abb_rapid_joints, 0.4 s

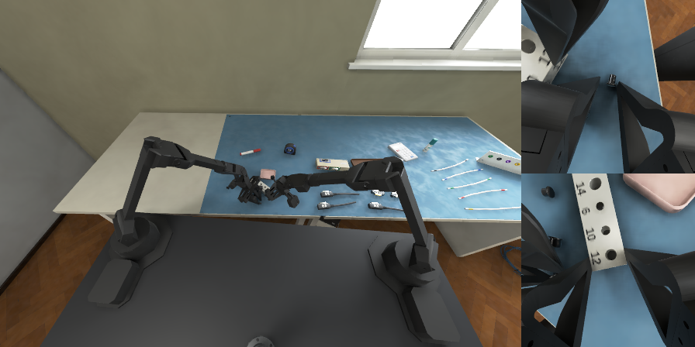R joints 57 42 91 -8 16 -168, 378 2 21, 31 41 -86, 79 -62 0, 39. L joints 48 39 97 -138 -38 -96, 322 56 12, -17 -43 -89, -93 36 0, 22. Camera -130 7 761, 65 5 -76, 8 -100 0
T_ROB_R: MoveAbsJ [56.8,42.1,91.0,-8.1,16.1,-167.9], vmax, fine, tool0;
T_ROB_R: g_MoveTo 39.3;
T_ROB_L: MoveAbsJ [47.9,39.4,97.5,-138.4,-37.9,-95.7], vmax, fine, tool0;
T_ROB_L: g_MoveTo 21.9;

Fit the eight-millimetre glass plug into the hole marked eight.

T_ROB_R: g_MoveTo 34.6;
T_ROB_L: MoveAbsJ [47.8,39.2,97.9,-137.6,-37.3,-95.8], vmax, fine, tool0;
T_ROB_L: g_MoveTo 4.9;
